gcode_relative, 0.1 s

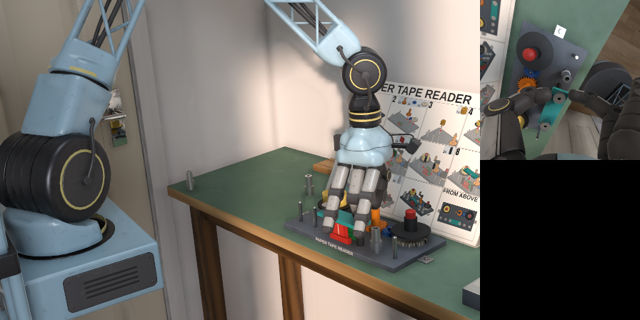R 634 -48 89, -1 -3 -100, -88 -48 2, 27, tips 0 -26 158, 30 125 156, 0 24 160, -30 124 157. Base. Camera -125 -1006 621, 43 85 -32, 87 -48 -9

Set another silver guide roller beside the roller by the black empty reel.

G91 G1 X4.9 Y19.5 Z10.2 A0.4 B0.0 C1.8 S27.8
